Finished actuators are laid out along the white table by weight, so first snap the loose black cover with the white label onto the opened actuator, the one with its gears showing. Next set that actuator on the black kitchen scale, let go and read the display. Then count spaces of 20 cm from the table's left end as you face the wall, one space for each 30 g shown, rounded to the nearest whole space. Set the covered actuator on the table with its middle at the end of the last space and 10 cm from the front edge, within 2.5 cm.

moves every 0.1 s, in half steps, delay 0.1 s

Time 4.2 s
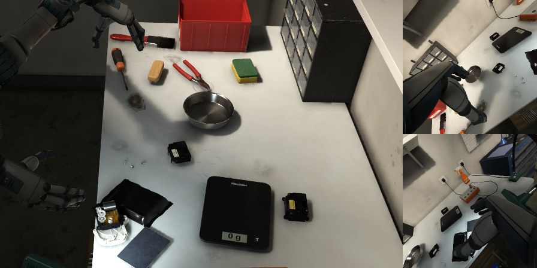C542 R452718459559543568566523429093t515490622i521603619m504605623r487605619l472601598e338719397 L467714573501600500400501499093t515510622i521397619m504395623r487394619l472398598e416726632

hold
Lm500501500
Li498500500m500515501r500508502l500502501
Li496500500m500539494r500536501l501519507
Li495500500m501557477r501558485l504543503
Lm502550466r503560464l509560482
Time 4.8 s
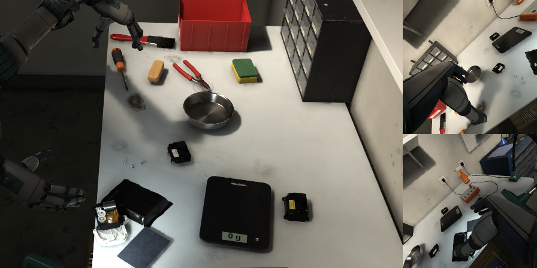C542 R452718459559543568566523429093t515490622i521603619m504605623r487605619l472601598e338719397 L467714573501600500400501499085t515510622i518397619m504423621r487418622l472410604e416726632

Lm502529471r504537462l509547467
Lr503515473l507525471
Lm501503494l502505487
Lt500499500i500501500r500501494l502502494
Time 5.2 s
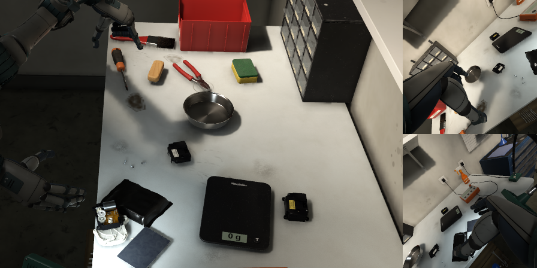C542 R452718459559543568566523429093t515490622i521603619m504605623r487605619l472601598e338719397 L467714573501600500400501499065t515510622i516397619m506463589r491468582l481467575e416726632

L501504498500504498500t500496501i500504501m500500498r500501497
L507508496501512496500t500488502i500510503m500501496r500502496l502501496
L511516493502522491500t500492502i500506502m500500499r500501499l501500499
L516522490502530489500t500476501i500521503m500501497r500501497l501500497
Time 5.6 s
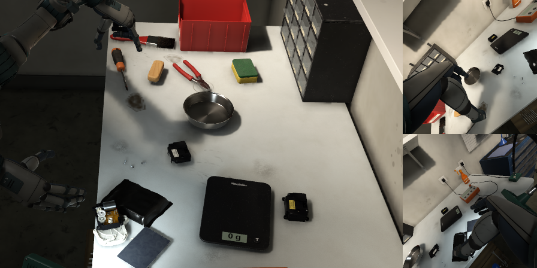C542 R452718459559543568566523429093t515490622i521603619m504605623r487605619l472601598e338719397 L468715573503600501400503505054t515503623i516403621m506464585r491469578l482468570e415727632

L518526488501534487500t500501499i499502500m500500502r500499500l500500501
L520526487501536487500t500509498i499494499
L520528487501536487500t500510498i500490499
L518528488501534487500t500502499i500498500
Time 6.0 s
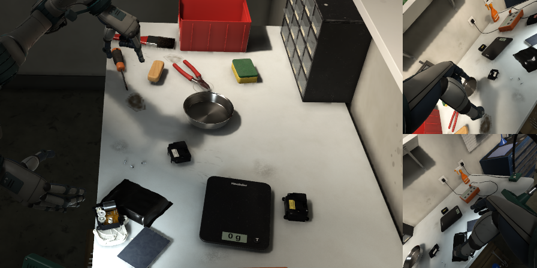C542 R452718459559543568566523429093t515490622i521603619m504605623r487605619l472601598e338719397 L473721570512599500405511531051t515501623i515406621m506464586r491469578l481468570e409731634

L518526488501534485500t500499499i500499500
L518526488501536485500i500499500
L518526490501536487500i500499500
L518524490501536487500t500499500i500501500
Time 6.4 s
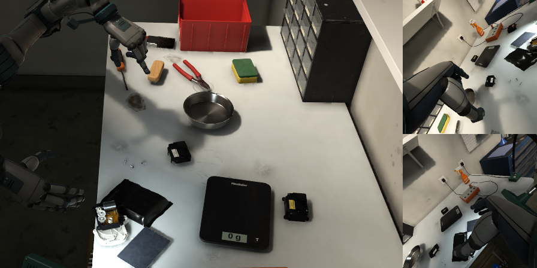C542 R452718459559543568566523429093t515490622i521603619m504605623r487605619l472601598e338719397 L477727567521598498418519554052t515501622i515404621m506464587r491468578l481468570e404737636

L518524490501536485500
L518524490501534485500i500499500
L516524490501534487500t500495501i500502501m500500499
L516524490503536487500t501483500i501515502m500501497r500501497l501500498
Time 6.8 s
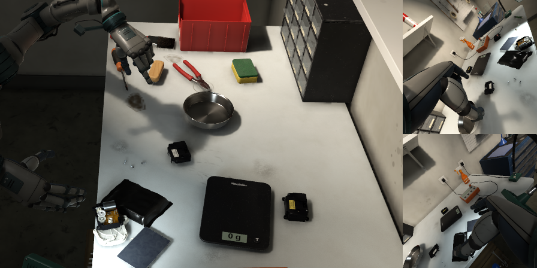C542 R452718459559543568566523429093t515490622i521603619m504605623r487605619l472601598e338719397 L481732565530595492438526574050t515500622i515404621m506464587r491468578l481468570e401740636

L519524491503536487500t500497500i500501500m500499500r500501500l501500500
L519524491501534487500t500505499m500499501r500500501
L517522492501534487500
L517522492501536487500t500504500i500501501
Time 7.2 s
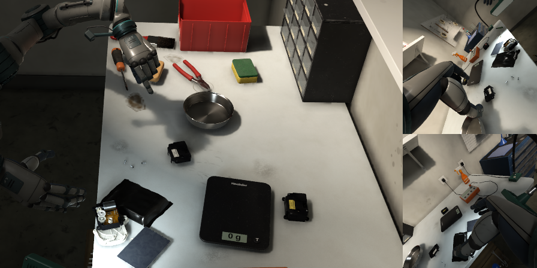C542 R452718459559543568566523429093t515490622i521603619m504605623r487605619l472601598e338719397 L485737563535592485462529588046t515496622i515407621m506463586r492469578l482468570e401742636

L517522492501536487500t500502500i500499500
L516524490503536485500i500499500
L517522492503534485500
L517522492501534487500
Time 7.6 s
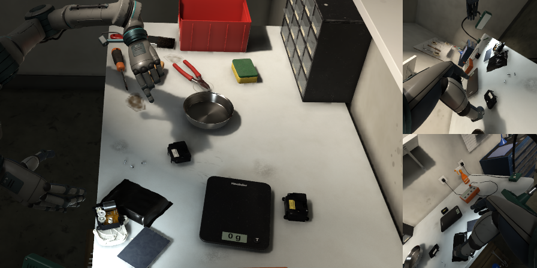C542 R452718459559543568566523429093t515490622i521603619m504605623r487605619l472601598e338719397 L489742560540589476490530595049t515499622i515406621m506463587r492469578l482468570e403741635

L517522492501534487500
L517522492503534487500
L517522492503536487500
L517522492501536487500
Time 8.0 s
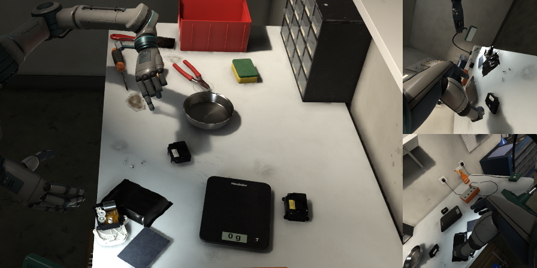C542 R452718459559543568566523429093t515490622i521603619m504605623r487605619l472601598e338719397 L492746558540586468515528595049t515499622i515406621m506463587r492469578l482468570e408738634

L517522492501534487500
L519522491503534487500
L519524491503534487500
L519524491503534487500
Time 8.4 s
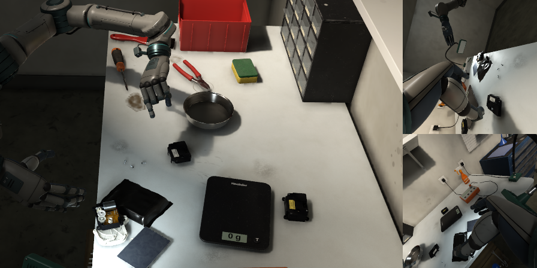C542 R452718459559543568566523429093t515490622i521603619m504605623r487605619l472601598e338719397 L497751556539582458545523586049t515499622i515406621m506463587r492469578l482468570e416733632

L519524491503534487500
L520524491501534487500
L520524491501534487500
L520524491503534487500
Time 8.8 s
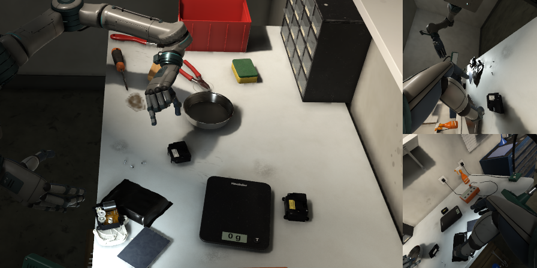C542 R452718459559543568566523429093t515490622i521603619m504605623r487605619l472601598e338719397 L501757554534579449568516571049t515499622i515406621m506463587r492469578l482468570e425726627

L522526491503536487500
L522526489503536487500
L524528488503534487500
L524528488503532487500
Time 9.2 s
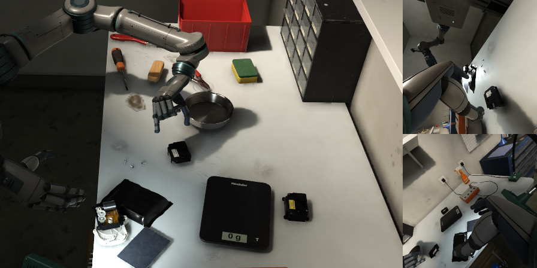C542 R452718459559543568566523429093t515490622i521603619m504605623r487605619l472601598e338719397 L505761552528578443584508553049t515499622i515406621m506463587r492469578l482468570e435721618

L520524491502528489500
L515518492502522491500
L509510496501512496500
hold
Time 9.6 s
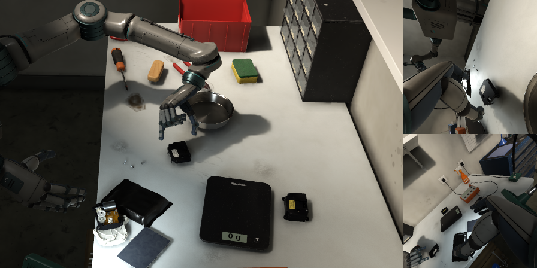C542 R452718459559543568566523429093t515490622i521603619m504605623r487605619l472601598e338719397 L509767549521576439595500533049t515499622i515406621m506463587r492469578l482468570e443720609

hold
hold
hold
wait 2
L500500500
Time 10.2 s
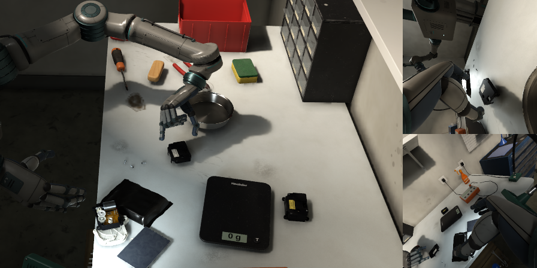C542 R452718459559543568566523429093t515490622i521603619m504605623r487605619l472601598e338719397 L509767549521576439595500533049t515499622i515406621m506463587r492469578l482468570e444720608

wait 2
L500514500t500498500i500501500
L500530502500502500500t500493500i500506501m500501499r500500498
L502542501t500496500i500503501m500501500r500500499
L502546501i500501500
L500542502t500505501i500504501m500500501
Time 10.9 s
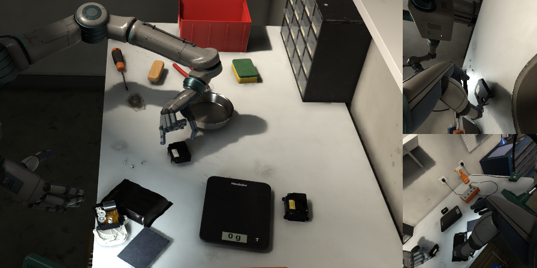C542 R452718459559543568566523429093t515490622i521603619m504605623r487605619l472601598e338719397 L509772549520576439595500532043t515495622i515410622m506464586r492468578l482468570e445722607

L500530500t500495501i500513501m500501498r500501497l501500498
L500516500t500497500i500503501m500499500r499500500l500499500
Lt500499499i500496499l500499501
Lr500500501
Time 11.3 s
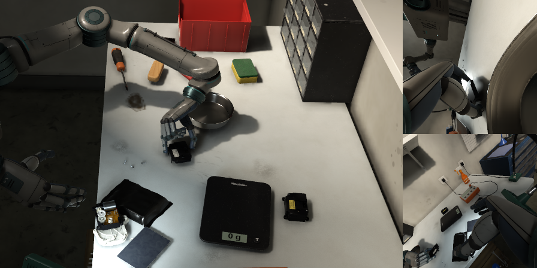C542 R452718459559543568566523429093t515490622i521603619m504605623r487605619l472601598e338719397 L509779549520576439595500532037t515493623i515418623m507465586r491469577l482468569e446724607

Lt499498499i499504500
Li500505501
Lt500496500i500505500
Lt500497500i500507500
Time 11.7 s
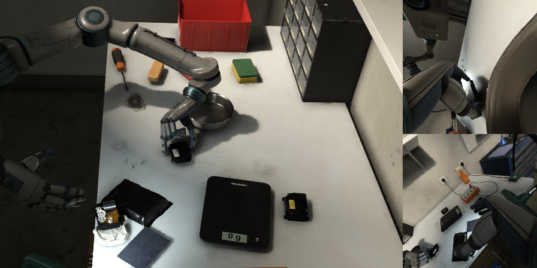C542 R452718459559543568566523429093t515490622i521603619m504605623r487605619l472601598e338719397 L510779549520576439595500532037t515492622i515416623m506463587r491469578l482468570e446724607

hold
Lt500498500i500507500
Lt500498500
Lt501488499i501513499m500502497r500501496l501501498
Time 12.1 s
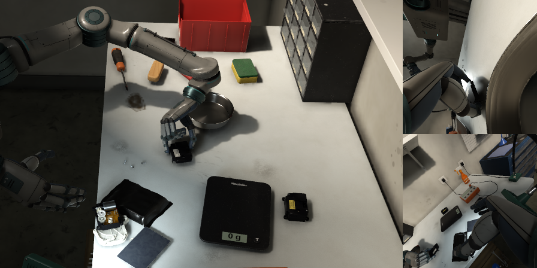C542 R452718459559543568566523429093t515490622i521603619m504605623r487605619l472601598e338719397 L510779549520576439595500532033t515490622i515422623m507463587r491469578l482468570e446724607

Lt501479497i502521497m500502496l502501496
Lt502478496i503523496m500502496r500501496
Lt502476495i503526495m500502496r500501496l502500496
Lm500502496r500501496l501501496
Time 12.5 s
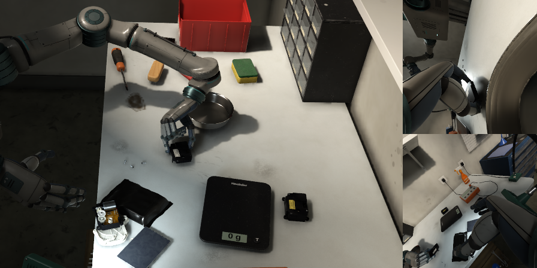C542 R452718459559543568566523429093t515490622i521603619m504605623r487605619l472601598e338719397 L510779549520576439595500532028t515487622i516424623m507465583r492470575l483469566e446724607

Lm500501496r500501496l501501496
Lm500501496r500501496l501501496
Lm500501496r500501496l501500496
L500498500m500501496r500501496
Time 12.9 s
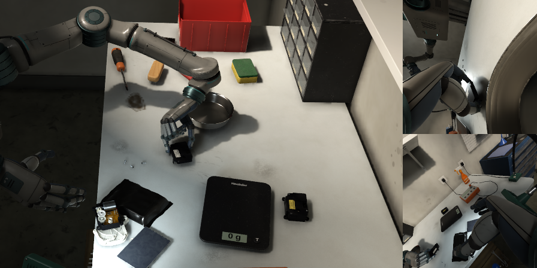C542 R452718459559543568566523429093t515490622i521603619m504605623r487605619l472601598e338719397 L510779549520576439595500532026t515486622i516424623m507467578r492471570l484470561e446724607

L500486500m500501496r500501496l500500498
L500470500m500501496r500500496l500500498e495496505
L497448497e494492508
L494434491502500500500m500500497r500500497l500499499
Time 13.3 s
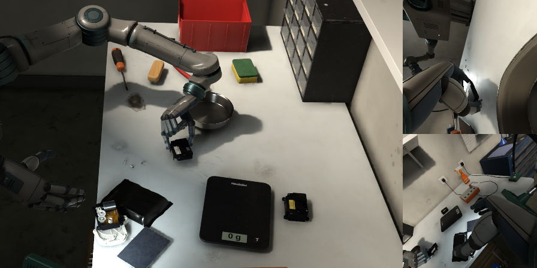C542 R452718459559543568566523429093t515490622i521603619m504605623r487605619l472601598e338719397 L509775550520576439595500532025t515486622i515424623m507468573r492472566l483470557e445723607

L481434474501502498500
L467446455501500496500
L452470435502500493500
L443490423502500491500
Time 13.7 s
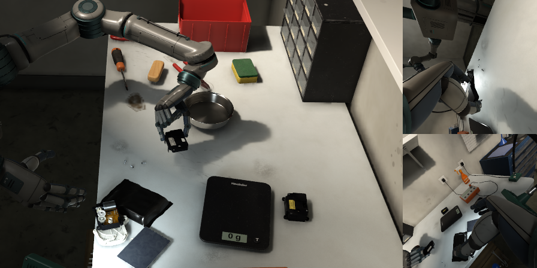C542 R452718459559543569566523429093t515490622i521603619m504605623r487605619l472601598e338719397 L504762542523577440595497532025t515486622i515424623m507468570r492472565l483469556e442719610

L439500418502500491500
L439500418502500491500
L439500418502500491500
L439500416502500491500
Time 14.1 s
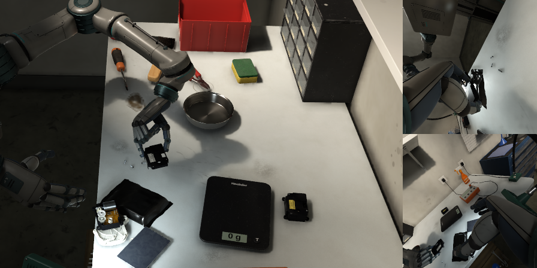C542 R452718459559543568566523429093t515490622i521603619m504605623r487605619l472601598e338719397 L492762524528576442594490532025t515486622i515424623m507468570r492472565l483469556e440718613

L439500418502500491500
L439498416502500491500
L439500416502502491500
L442500419502502491500
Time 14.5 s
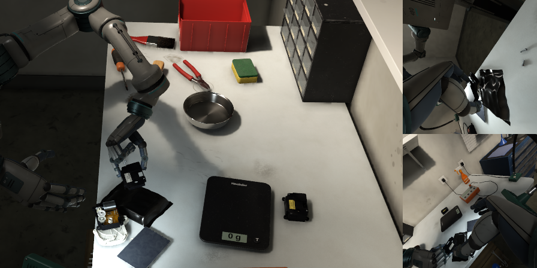C542 R452718459559543568566523429093t515490622i521603619m504605623r487605619l472601598e338719397 L479761505533576444593482531025t515486622i515424623m507468570r492472565l483469556e441714609

L446500429502500493500e516482465
L455500441501500494500
L467500456
L478498470500500498500
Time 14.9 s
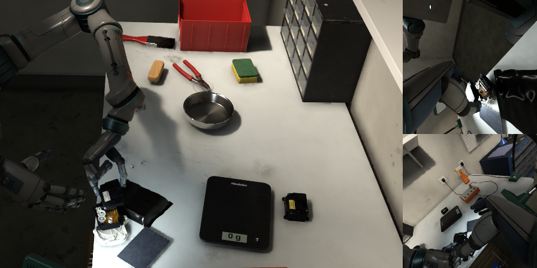C542 R452718459559543568566523429093t515490622i521603619m504605623r487605619l472601598e338719397 L468761490537575445592477531025t515486622i515424623m507468570r492472565l483469556e445709602

L490500486
hold
hold
hold
L500500500
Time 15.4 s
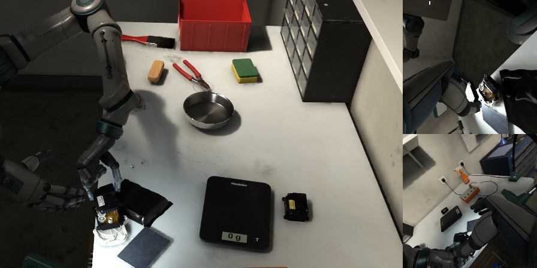C542 R452718459559543568566523429093t515490622i521603619m504605623r487605619l472601598e338719397 L466761488537574445592476531025t515486622i515424623m507468570r492472565l483469556e446707599

hold
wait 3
L496514499500500498500
L491530496499500496500
L491534496499500494500
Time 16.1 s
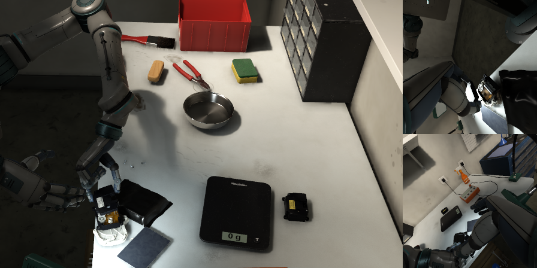C542 R452718459559543568566523429093t515490622i521603619m504605623r487605619l472601598e338719397 L466764487538574445592476531025t515486622i515424623m507468570r492472565l483469556e446708599

L493532498
L496526499
L500518500
L505510503
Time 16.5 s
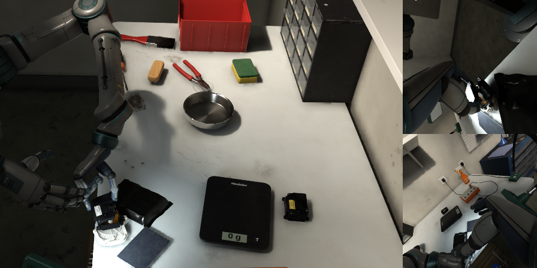C542 R452718459559543568566523429093t515490622i521603619m504605623r487605619l472601598e338719397 L465770487540573444591474531025t516486622i515424623m507468570r492472565l483469556e447709599

L511504504
L514502505
L511500504499500504500
L511502504495500514500
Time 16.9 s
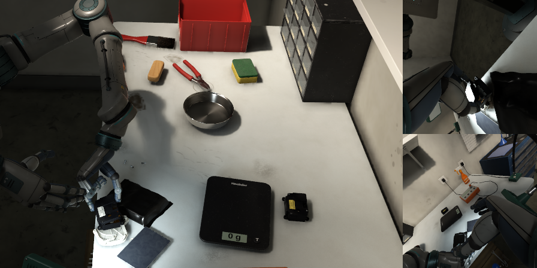C542 R452718459559543568566523429093t515490622i521603619m504605623r487605619l472601598e338719397 L467771488539573444592474531026t516487622i515423623m507468570r492472565l483469556e447710599

L511502504493500520500
L511504504492500527500
L511506502492500527500t500477495m500499499r500499498
L509508502493500520500
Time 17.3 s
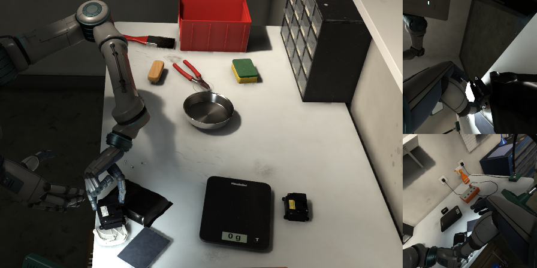C542 R452718459559543568566523429093t515490622i521603619m504605623r487605619l472601598e338719397 L469772488527575440594491532026t516487622i515423623m507468570r492472564l483469556e448715599

L504508501496500511500
hold
hold
hold
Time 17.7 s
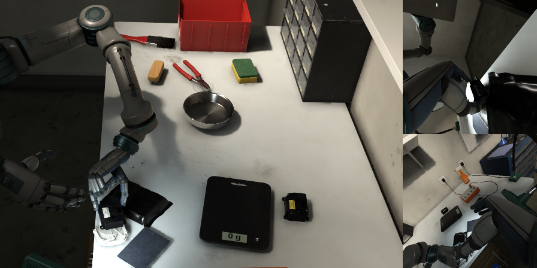C542 R452718459559543568566523429093t515490622i521603619m504605623r487605619l472601598e338719397 L469773488522576438595499532027t515487622i515423623m507468570r492471564l483469556e449718599

L500502500t500488498i501513499
Lt501500500i500499500r500500501
Lt500502500i500498500r500500501
L502502501t500504500i500497500r500500499
L507500502t500510499i500490499m500500505r500500503l500500502
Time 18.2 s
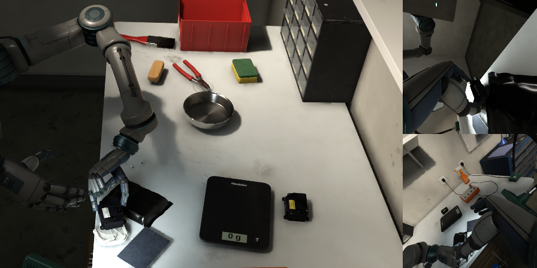C542 R452718459559543568566523429093t515490622i521603619m504605623r487605619l472601598e338719397 L469773489522576438595499532030t515489623i515420623m507468570r492471565l483469556e449718599

L507496502i500487498m500498509l500501506
L504486501t500505499i500491499m500498509r499499509l500500510
L501476498t501500500i500497500m500497509l500500506
L502464491t500499500m500498507r499499505
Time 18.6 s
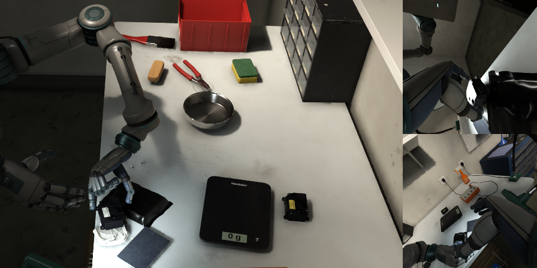C542 R452718459559543568566523429093t515490622i521603619m504605623r487605619l472601598e338719397 L470772489522576438595499532045t515497622i515409621m507466577r492471569l483470562e449718599

L504454483m500498507r500499503l500499502
L505450478r500499503l500499502
L505452478r500499503l500499506
L504464483
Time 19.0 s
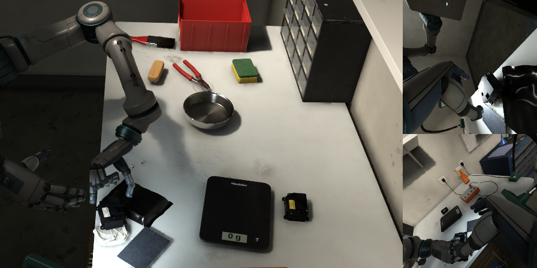C542 R452718459559543568566523429093t515490622i521603619m504605623r487605619l472601598e338719397 L471761485522576438595499532045t515496622i515409622m507464586r492469576l482468566e449714597

L504476489l500499502
L501486496l500499502
hold
hold
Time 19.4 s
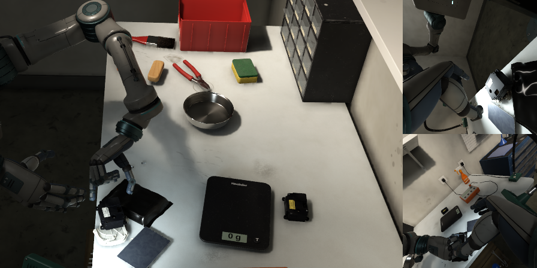C542 R452718459559543568566523429093t515490622i521603619m504605623r487605619l472601598e338719397 L472757483522576438595499532045t515496622i515409622m507464587r492469578l482468569e450712594

Ll500500501
Lt501499500
Lt515491502i501493498m499497507r500500501
Lt543468496i504476492m497475528r499495514l499499505
Lt555444480i507463482m497428534r493454539l492481525
Lt538427462i508463476m498404510r492415530l481444529
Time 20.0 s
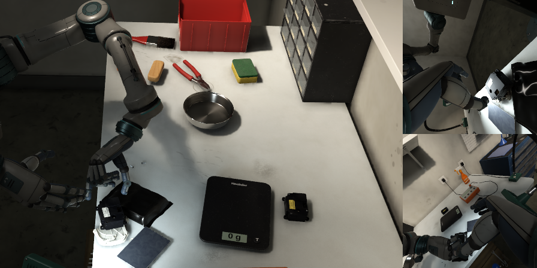C542 R452718459559543568566523429093t515490622i521603619m504605623r487605619l472601598e338719397 L472757483522576438595499532042t546478622i518393617m505450607r491466588l481467574e450712594

Lt500428454i508477482m501416482r493406501l477423508
Lt486454469i505490490r498438482l486433486
Lt484479487m501490492l496470486
Lt491497500i497508507m500506506r500491493l501492493
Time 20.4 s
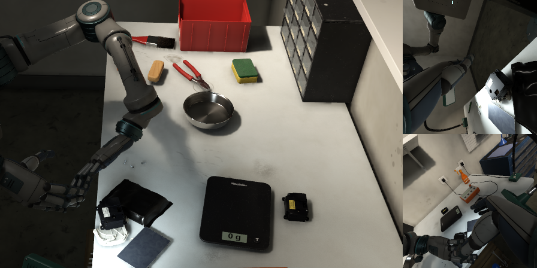C542 R452718459559543568566523429093t515490622i521603619m504605623r487605619l472601598e338719397 L472757483522576438595499532026t564400575i526363596m504354601r483368602l459387589e450712594

Lt494512509i491535523m499533520r500512509l501503502
Lt489527513i492565526m500581510r503562517l504531515
Lt480539508i496574514m502593483r506590497l513566507
Lt469544496i499550502m502567469r507581471l518573484
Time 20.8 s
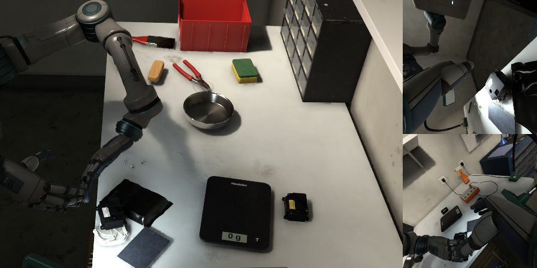C542 R452718459559543568566523429093t515490622i521603619m504605623r487605619l472601598e338719397 L472757483522576438595499532000t550416586i518411622m504415623r485404618l463403598e450712594

Lt477531494i500522497m502527476l512550471
Lt486518496r502515481l508518478
Lt495505497i500503499m500505492r501505492l505504490
L500504500t498502499r501503492l502501495
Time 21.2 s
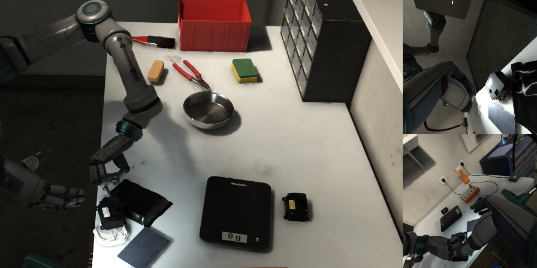C542 R452718459559543568566523429093t515490622i521603619m504605623r487605619l472601598e338719397 L472757483522576438595499532000t525453583i517445621m506460593r490466585l479466576e450712594

L502516500t497501498i500504499
L502532500
L502548500r500500499
L502556500
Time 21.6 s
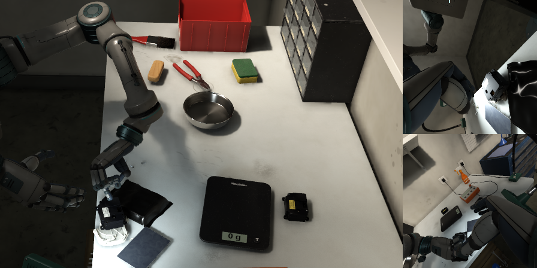C542 R452718459559543568566523429093t515490622i521603619m504605623r487605619l472601598e338719397 L472760483522576438595499532000t521455580i518449620m506464586r491469578l480467571e450713594

L502548501
L500534500
L500528500
L500526500
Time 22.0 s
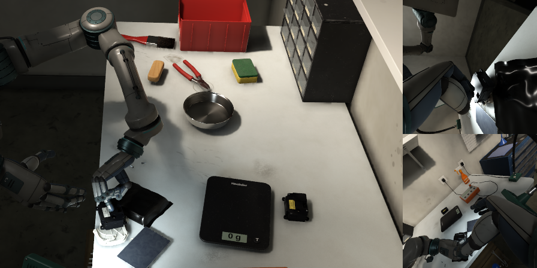C542 R452718459559543568566523429093t515490622i521603619m504605623r487605619l472601598e338719397 L472770483522575438595499532000t521455580i518450619m506464586r491469578l480467571e451717594

L500536502
L502542501
L504544501
hold
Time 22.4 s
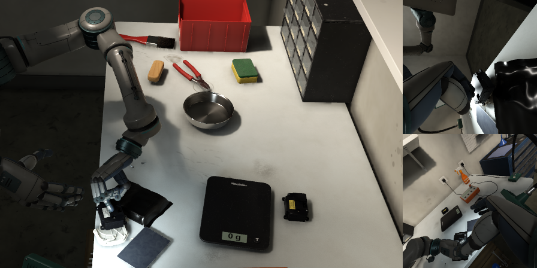C542 R451717459559543568566522429093t515490622i521603619m504605623r487605619l472601598e338719397 L472771483523574437595499533000t521455580i518452619m506464586r491469578l480467571e452717594

Li500497501
hold
L505542503i499496501
L505534503
L504520501i499496501
L502500501i499496501
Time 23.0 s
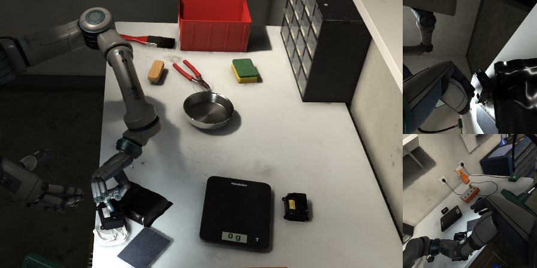C542 R451718459559543568566522429093t515490622i521603619m504605623r487605619l472601598e338719397 L472771483522574437595499532000t521455580i518451619m506464586r491469578l480467571e451718594

L500476500
L498454499
L498444499i500501500
L498458500i500502499
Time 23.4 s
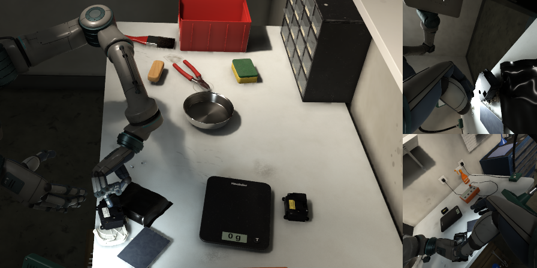C542 R452718459559543568566523429093t515490622i521603619m504605623r487605619l472601598e339719397 L472764483522576438595499532000t521455580i517448620m506464586r491469578l480467571e451715594

L500474500
L502488500
hold
hold
